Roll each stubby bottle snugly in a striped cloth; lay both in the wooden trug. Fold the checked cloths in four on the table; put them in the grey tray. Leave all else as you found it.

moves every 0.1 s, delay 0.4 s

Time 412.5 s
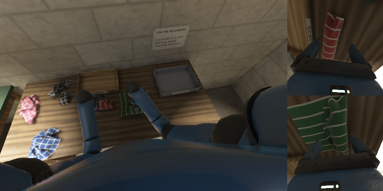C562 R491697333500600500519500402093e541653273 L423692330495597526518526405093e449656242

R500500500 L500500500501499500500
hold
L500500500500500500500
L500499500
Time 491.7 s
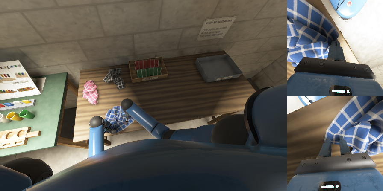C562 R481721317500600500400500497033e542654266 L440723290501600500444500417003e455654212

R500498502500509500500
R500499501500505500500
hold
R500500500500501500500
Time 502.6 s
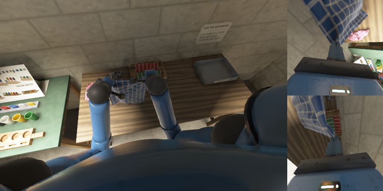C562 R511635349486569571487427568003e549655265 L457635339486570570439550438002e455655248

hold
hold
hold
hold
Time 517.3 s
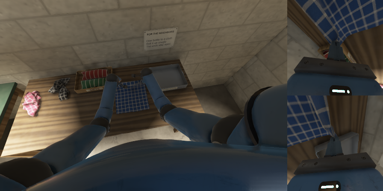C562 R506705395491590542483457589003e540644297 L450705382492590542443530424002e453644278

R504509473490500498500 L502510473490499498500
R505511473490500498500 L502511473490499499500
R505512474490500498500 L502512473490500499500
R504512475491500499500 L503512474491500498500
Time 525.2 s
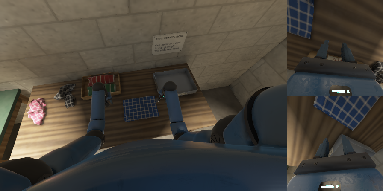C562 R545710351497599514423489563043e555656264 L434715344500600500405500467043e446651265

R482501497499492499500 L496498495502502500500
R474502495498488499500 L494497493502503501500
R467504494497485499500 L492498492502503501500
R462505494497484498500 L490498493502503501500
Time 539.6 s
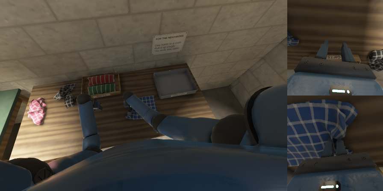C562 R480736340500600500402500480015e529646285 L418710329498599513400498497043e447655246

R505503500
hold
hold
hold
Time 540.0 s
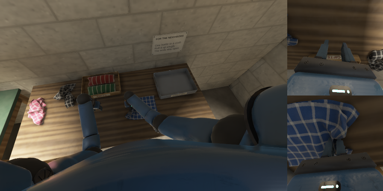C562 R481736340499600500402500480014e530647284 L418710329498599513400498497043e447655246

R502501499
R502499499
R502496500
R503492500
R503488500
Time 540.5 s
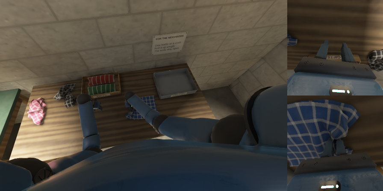C562 R482736340500600500402500480014e531647284 L418710329498599513400498497043e447655246

R504487500499500501500
R505488501499500503500
R506489501499500504500
R507489501499500505500
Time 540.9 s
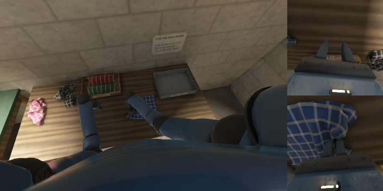C562 R483733340500600500402500480014e532648283 L418710329498599513400498497043e447655245

R507489502499500506500
R506490501499500505500
R506491501499500504500
R504494500
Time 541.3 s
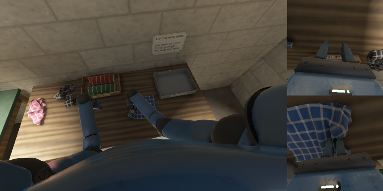C562 R485728340495600499402495480014e536650281 L418710329498599513400498497043e447655246

R502497501500500501500
R501499500500500501500
hold
hold
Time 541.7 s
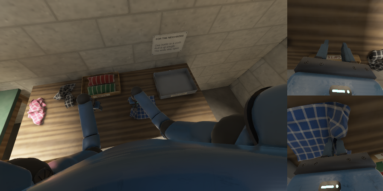C562 R488724341487599497403487480014e540652278 L418710329498599513400498497043e446655246

hold
hold
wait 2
R498501500500500501500
R497502500499500502500
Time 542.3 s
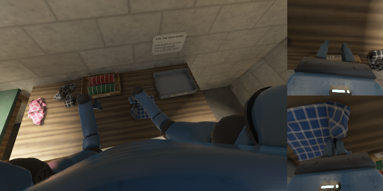C562 R488723341486599497403486480014e541652278 L418710329498599513400498497043e446655246

R494505499499500504500
R492507498499501505500
R491509498499501505500
R490510498500500505500
R491512498
R493512499500500498500
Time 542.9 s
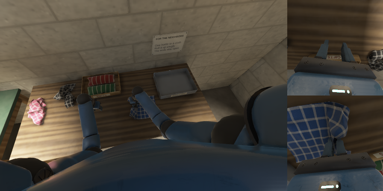C562 R486725341483599496404483480014e540652278 L418710329498599513400498497043e447655246

R496511499501500493500
R499511499502500489500
R500510500503500488500
R501507500503500489500
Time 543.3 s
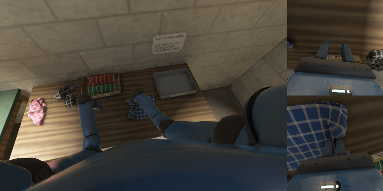C562 R482730340477597495405477481014e540651279 L418710329498599513400498497043e446655246

R501504500502500492500
R502502500501500495500
hold
R501501500500500499500
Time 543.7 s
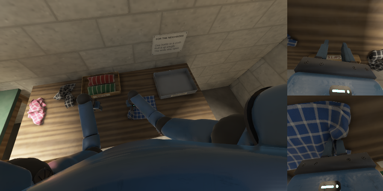C562 R481735340491600498402491480014e534649282 L418710329498599513400498497043e447655246

hold
hold
R501500500
R502500500
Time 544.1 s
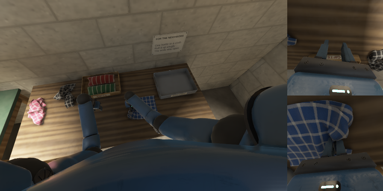C562 R482736340500600500402500480014e531647284 L418710329498599513400498497043e447655246

R505500501
R507500501
R508500501
R509499501
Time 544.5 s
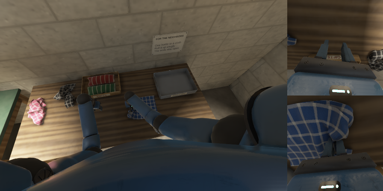C562 R482736340500600500402500480014e531647284 L418710329498599513400498497043e447655246

R509499502
R509499502
R508499502
R507500501
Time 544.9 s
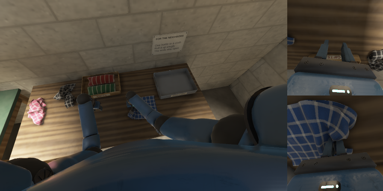C562 R485736340500600500402500480014e532648283 L418710329498599513400498497043e446655246

R505500501
hold
R501500500
hold
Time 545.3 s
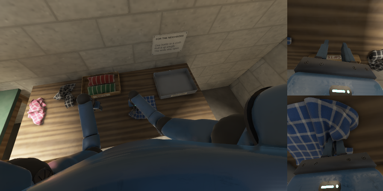C562 R489735341500600500402500480014e535649282 L418710329498599513400498497043e447655246

hold
R500501500
R500502500500500500510
R500503500
R500503500500500500509
hold
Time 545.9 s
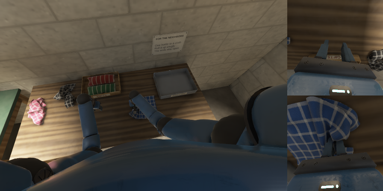C562 R490736341500600500402500480014e536650282 L418710329498599513400498497043e447655246

hold
hold
hold
hold
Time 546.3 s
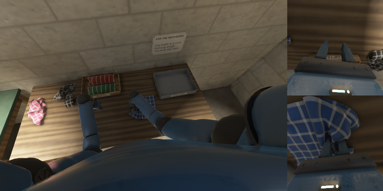C562 R490736342500600500402500480024e535649282 L418710329498599513400498497043e447656246

R500503499500500500509
R498503499
R496503498500500500517
R496503498
R496503498499500500508
R495503498
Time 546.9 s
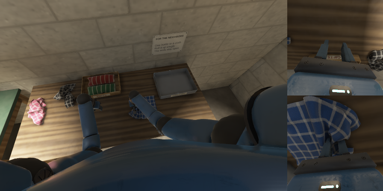C562 R489736342500600500402500480024e535649282 L418710329498599513400498497043e446656246

R496503498500500501509
R495503498
R496503498500500500509
R495503498
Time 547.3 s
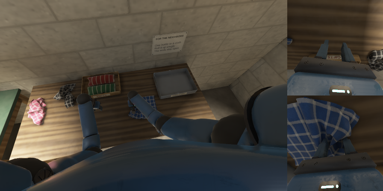C562 R487736341501600500402501480048e534649283 L418710329498599513400498497043e446655246

R496503498500500500509
R495503498
R495503498
R495503498
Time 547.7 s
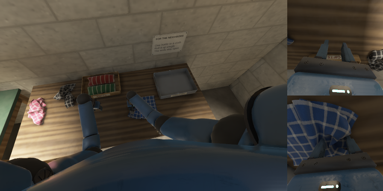C562 R485736341501600500402501480066e533648283 L418710329498599513400498497043e446655246

R496502499
R498498499
R499492499
R501485499
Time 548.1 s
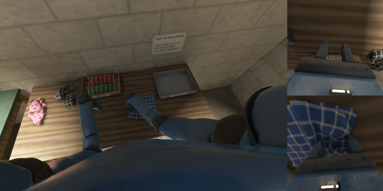C562 R483736340500600500402501480074e531648284 L418710329498599513400498497043e446655246

R502480500
R505479501
R508480501499500500504
R510485502
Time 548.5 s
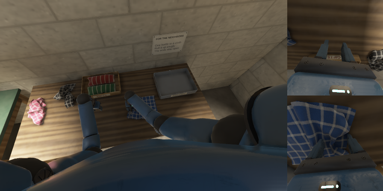C562 R483734340500600500402501480074e532648283 L418710329498599513400498497043e447655245

R510490502500500500500
R506495501
hold
R500500500
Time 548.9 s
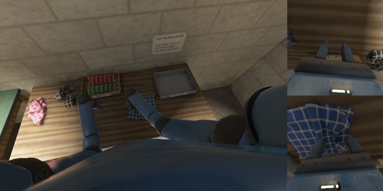C562 R485725341500600500402500480074e535650281 L418710329498599513400498497043e446656246

hold
R500500500
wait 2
R504501500500500500497
R508501501500501500495
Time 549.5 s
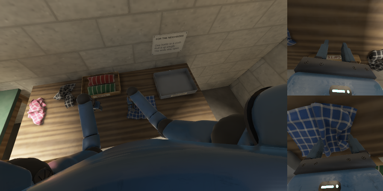C562 R488723341500600500402500480078e537650279 L418710329498599513400498497043e447655246

R515503502
R521504503500502500500
R524505504500503500500
R523506504500502500495
R518508503500502500500
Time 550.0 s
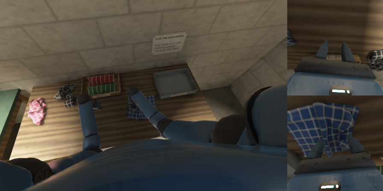C562 R490723341500600500402500481078e537651279 L418710329498599513400498497043e447655246

R512510502500501500495
R506513501
R502516500501500500495
R500515500
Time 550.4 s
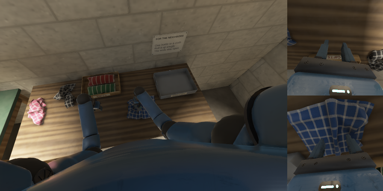C562 R500726343500600499401500484068e542652277 L418710329498599513400498497043e446655246

R500514500500500500497
R500510500
R500506500
R500503499
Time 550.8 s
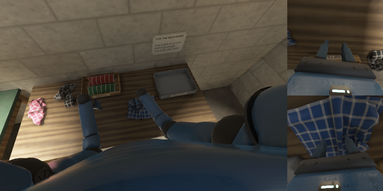C562 R502732343500600500401500485058e543652277 L418710329498599513400498497043e447655246

hold
hold
R500502499500500500495
hold
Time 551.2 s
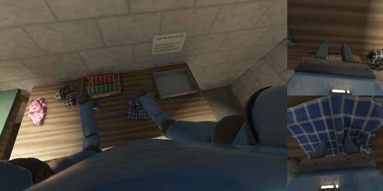C562 R502736344500600500401500485055e542652279 L418710329498599513400498497043e446655246

hold
R501502499499500500495
hold
hold
R500502500500501500495
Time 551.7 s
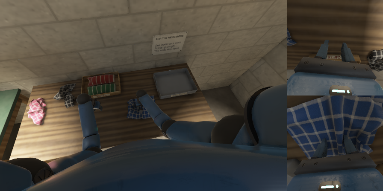C562 R502736344500600500401500485051e542652279 L418710329498599513400498497043e446655246

hold
R500502499500500500497
hold
hold
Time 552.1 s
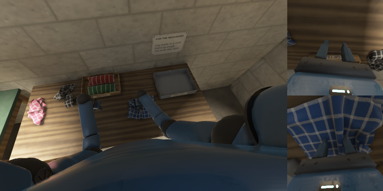C562 R502736344500600500401500485043e542652279 L418710329498599513400498497043e447655246

R501502499500500500495
hold
R501502499500500500497
hold
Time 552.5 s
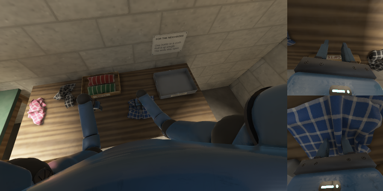C562 R502736344500600500401500485040e542652279 L418710329498599513400498497043e446655246

R500502499499500500495
hold
R501502500500500500497
hold
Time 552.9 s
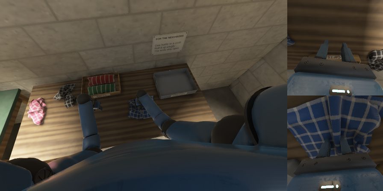C562 R502736344500600500401500485033e542652279 L418710329498599513400498497043e447655246

hold
R500502499500500500495
hold
R501502499500500500497
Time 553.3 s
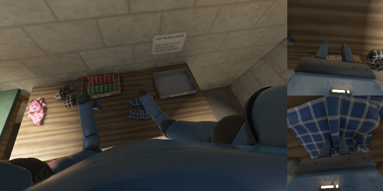C562 R502736344500600500401500485027e542652279 L418710329498599513400498497043e446655246

hold
hold
R501502499499500500495
hold
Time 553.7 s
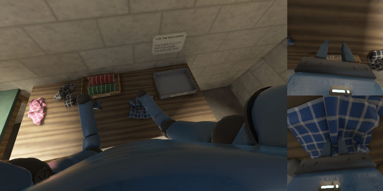C562 R502736344500600500401500485021e542652279 L418710329498599513400498497043e446655246

R501502500500500499496
hold
R501502499500500500500
R501502500500500500495
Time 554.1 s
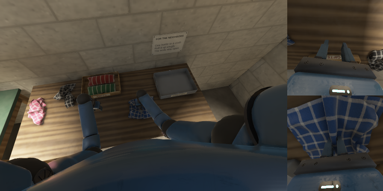C562 R502736344500600500401499485017e542652279 L418710329498599513400498497043e447655246

hold
R501502499500500500505
hold
hold
hold
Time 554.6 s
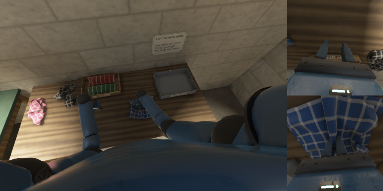C562 R502736344500600500401500485015e542652279 L418710329498599513400498497043e447655246

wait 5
R501500500
R501497499
R499491499500500500505
R497485499
R496481499
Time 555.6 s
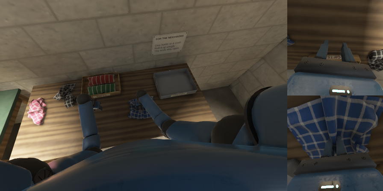C562 R502736344500600500401500485014e542652279 L418710329498599513400498497043e447655246

R496479499500500500505
R494479499
R492480498
R490481498499499499500
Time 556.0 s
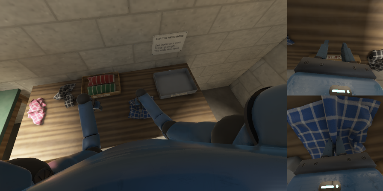C562 R501731343500600500401500485014e542652277 L418710329498599513400498497043e446655245

R489482498
R488482498500499500500
R487483497500498500500
R486484497
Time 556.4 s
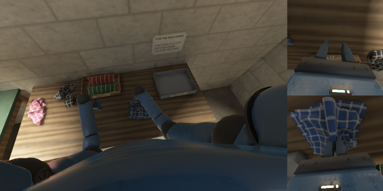C562 R498722342500600500401500485013e542653276 L418710329498599513400498497043e446655246

R485485497500499500500
R485488497500498501500
R487491497
R490493498500499500500
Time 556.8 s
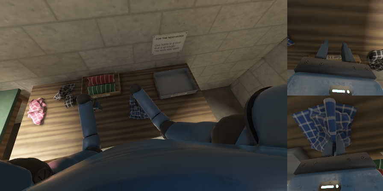C562 R493714341501600500402501482013e540652277 L418710329498599513400498497043e447655246

R494496499
R498498499
hold
hold
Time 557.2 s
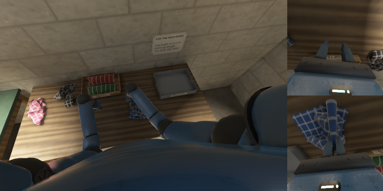C562 R487709340500600500402500480013e538651278 L418710329498599513400498497043e447655246

hold
hold
R502503503
R504506506
R507509510
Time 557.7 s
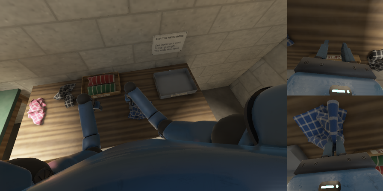C562 R486709340500600500402500480013e537651278 L418710329498599513400498497043e446655246

R510513514
R511516517
R511516517
R509516517
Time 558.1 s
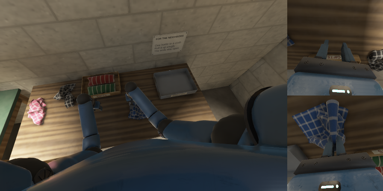C562 R487711342500600500402500480013e537651279 L418710329498599513400498497043e447655246

R506515517
R504515515
R503514515
R502511513
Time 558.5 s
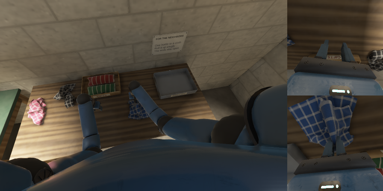C562 R492718349500600500402500480013e536649283 L418710329498599513400498497043e446655246

R501508509500500500510
R501505505500500500507
R500502502500500500521
hold
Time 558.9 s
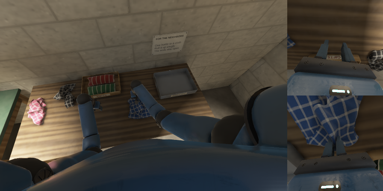C562 R493724356500600500402500480013e534646290 L418710329498599513400498497043e447655246

R500498499500499500528 L501500499500501500500
R501493499500498500500 L506500499499504500500
R502488498500497500500 L512501498498507501500
R504481497500494500500 L518502496498511501500
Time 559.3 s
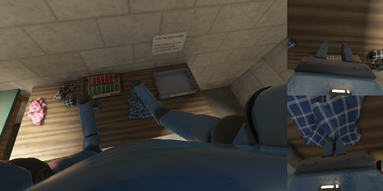C562 R493726358500600500402500480020e533644293 L418710329498599513400498497043e446655246

R505477496500492500500 L523503495497515501500
R505475497500492500500 L525504495497516501500
R506477496500491500500 L525504495497516500500
R508484494500489500500 L523504496497515500500
